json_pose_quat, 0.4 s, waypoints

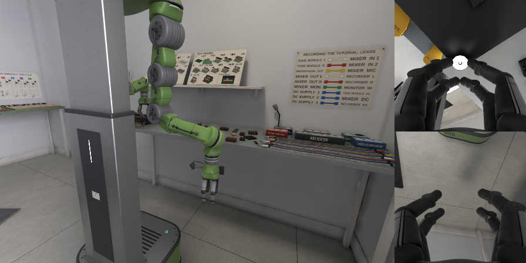R 36 -435 660, 0 0 -100, 98 22 0, 60, tips 18 -38 147, 18 38 147, -18 38 147, -18 -38 147. L 494 308 867, -5 -5 -100, 77 -63 -1, 21, tips 19 18 146, 18 -19 147, -18 -8 144, -18 7 144. Base. Camera -608 -677 1107, 87 42 -24, 44 -90 2
{"right": {"position": [0.036, -0.435, 0.660], "rotation": [0.001, 0.626, 0.780, 0.001], "gripper": 0.060, "thumb": [0.018, -0.038, 0.147], "index": [0.018, 0.038, 0.147], "middle": [-0.018, 0.038, 0.147], "ring": [-0.018, -0.038, 0.147]}, "left": {"position": [0.494, 0.308, 0.867], "rotation": [0.012, 0.903, 0.428, -0.032], "gripper": 0.021, "thumb": [0.019, 0.018, 0.146], "index": [0.018, -0.019, 0.147], "middle": [-0.018, -0.008, 0.144], "ring": [-0.018, 0.007, 0.144]}, "base": [0.000, 0.000, 0.000]}

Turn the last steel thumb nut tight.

{"right": {"thumb": [0.018, -0.039, 0.147]}, "left": {"position": [0.486, 0.322, 0.867], "rotation": [-0.003, 0.999, -0.003, -0.035], "gripper": 0.007, "thumb": [0.019, 0.018, 0.145], "index": [0.018, -0.017, 0.146], "middle": [-0.018, -0.011, 0.145], "ring": [-0.018, 0.010, 0.145]}}
